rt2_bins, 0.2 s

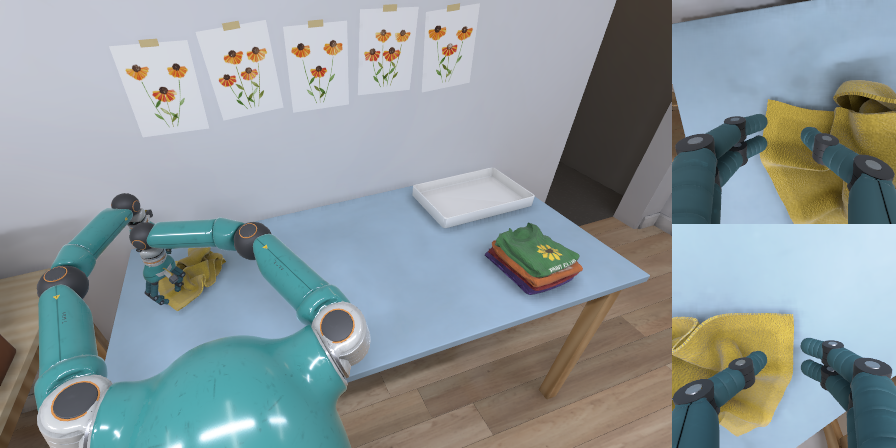R 548 177 60, 9 7 -99, -62 79 0, 31, tips 0 -25 145, 12 24 147, -12 24 147. L 746 214 77, 24 -6 -97, -22 -98 0, 31, tips 0 25 146, 12 -23 146, -12 -23 147. Base. Camera -313 -127 843, 77 -21 -60, -30 -95 -6

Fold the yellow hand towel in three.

0 128 128 123 128 130 126 193 128 128 128 128 128 128 128 128 128 129 129 122 128 128 126 193 128 128 128 128 128 128 128 128 128 128 128 128
